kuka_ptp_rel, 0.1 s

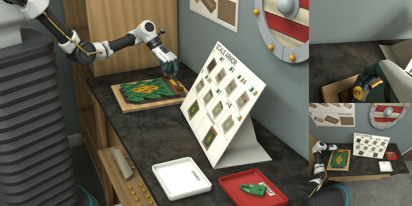R joints 28 6 67 -30 -85 76, 530 -381 49, 1 1 -100, 21 -98 0, 20, tips 15 28 124, 24 64 125, 6 63 125, -10 41 57, -22 41 52. Torso joints 456. Base. Camera -674 -1574 748, 61 66 -44, 72 -69 -4

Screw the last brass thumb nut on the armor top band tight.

PTP_REL {A1 4.25, A2 -0.33, A3 -7.18, A4 0.06, A5 -3.43, A6 9.26}
GRIP(5.1)
SET_ring({ring_x 0.2, ring_y 1.1, ring_z -1.0})
